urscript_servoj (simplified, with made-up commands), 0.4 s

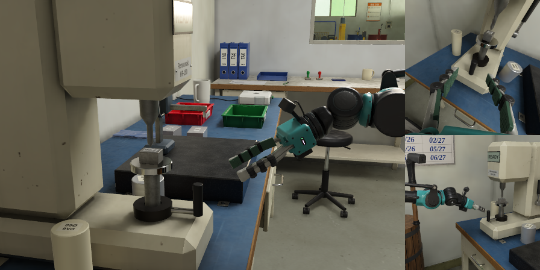R joints -84 -23 101 38 37 -44, 167 485 1155, -29 83 -47, 94 33 0, 70. Camera -658 412 1450, 95 18 -26, 19 -98 0
servoj([-1.4741, -0.3999, 1.7581, 0.6618, 0.6425, -0.7693])
rq_move(102)

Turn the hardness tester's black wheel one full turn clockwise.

halt
